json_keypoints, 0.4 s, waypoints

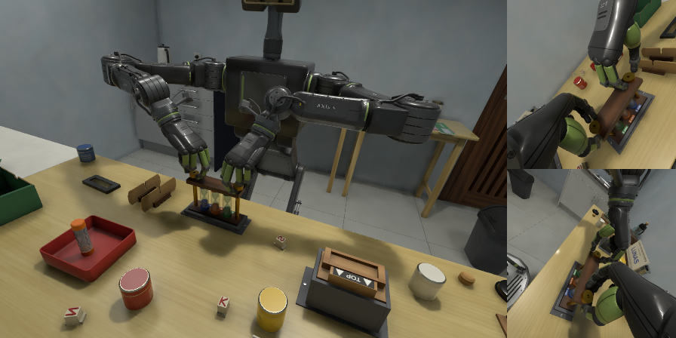R 424 -63 135, 0 -1 -100, 13 99 -1, 29, tips 15 25 124, 24 69 125, 6 69 125, -10 40 66, -22 40 58. L 426 70 132, -2 0 -100, -91 41 2, 30, tips 15 -24 124, 24 -69 125, 6 -69 125, -10 -40 66, -21 -40 59. Base. Camera 912 279 466, -83 -29 -48, -37 93 7
{"right": {"points": [424.2, -62.7, 254.8, 420.8, -87.6, 135.0, 427.2, -39.1, 134.7], "thumb": [14.7, 24.7, 124.4], "index": [23.9, 68.8, 125.2], "middle": [6.0, 68.6, 124.8], "ring": [-9.5, 40.1, 65.6], "little": [-21.7, 39.6, 58.3]}, "left": {"points": [428.0, 70.7, 251.6, 402.9, 80.5, 132.0, 448.1, 60.1, 131.2], "thumb": [14.8, -24.5, 124.3], "index": [23.5, -68.9, 125.0], "middle": [5.8, -69.2, 125.1], "ring": [-9.8, -40.1, 66.1], "little": [-21.0, -39.5, 59.5]}, "base": [0.0, 0.0, 0.000]}

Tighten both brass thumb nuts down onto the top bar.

{"right": {"points": [425.5, -63.4, 253.3, 438.6, -80.4, 133.4, 412.3, -48.2, 133.2], "thumb": [15.2, 29.7, 123.9], "index": [23.4, 66.8, 125.2], "middle": [5.9, 68.2, 124.8], "ring": [-9.5, 40.2, 65.6], "little": [-20.7, 39.1, 59.3]}, "left": {"points": [428.7, 70.9, 249.9, 406.1, 62.6, 130.3, 446.8, 79.0, 129.6], "thumb": [15.3, -28.0, 123.8], "index": [23.5, -67.9, 125.0], "middle": [5.8, -68.2, 124.6], "ring": [-9.9, -40.1, 65.7], "little": [-20.7, -39.5, 59.5]}, "base": [-0.1, 0.0, 0.000]}
